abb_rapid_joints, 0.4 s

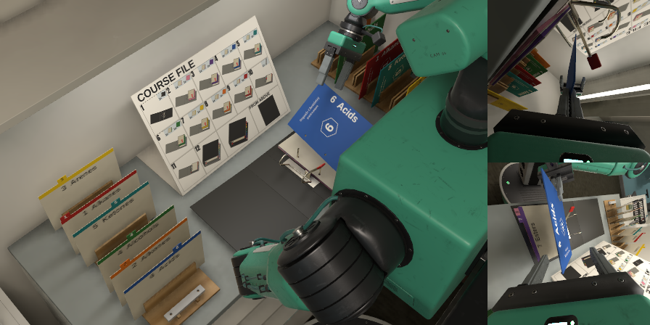R joints 72 71 -96 100 125 -61 16, 489 -333 1048, -14 64 -75, 14 76 63, 83. L joints 29 -7 -116 73 -78 -86 64, 341 -242 956, 85 -45 28, 12 68 72, 2. Torso joints 836. Base. Camera -86 574 2086, 42 -43 -79, -72 -70 0
T_ROB_R: MoveAbsJ [72.1,71.2,-96.3,99.8,124.8,-61.4,16.2], vmax, fine, tool0;
T_ROB_R: g_MoveTo 82.8;
T_ROB_L: MoveAbsJ [28.9,-7.4,-115.8,73.0,-78.2,-86.4,64.4], vmax, fine, tool0;
T_ROB_L: g_MoveTo 2.2;
Set_torso [835.5];
Set_base [0.0,0.0,0.0];

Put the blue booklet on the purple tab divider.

T_ROB_R: MoveAbsJ [78.2,64.5,-101.1,110.0,101.7,-63.9,37.3], vmax, fine, tool0;
T_ROB_R: g_MoveTo 109.6;
T_ROB_L: MoveAbsJ [28.2,-7.6,-115.0,74.1,-70.6,-83.2,40.4], vmax, fine, tool0;
T_ROB_L: g_MoveTo 0.0;
